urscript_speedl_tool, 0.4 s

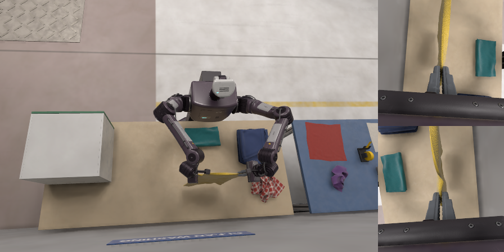R 179 1315 174, 32 95 1, 2 0 -100, 4. L 437 1316 182, -45 89 -1, -3 0 100, 4. Base. Camera 2686, 10 94 33, 99 -10 0

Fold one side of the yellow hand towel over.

speedl(in_tool([-0.005, 0.000, -0.001, 0.00, 0.00, 0.00]), a=5) # right
rq_move(255) # right
speedl(in_tool([0.005, 0.000, 0.002, 0.00, 0.00, 0.00]), a=5) # left
rq_move(251) # left
set_base([-0.004, 0.052, 0.066])
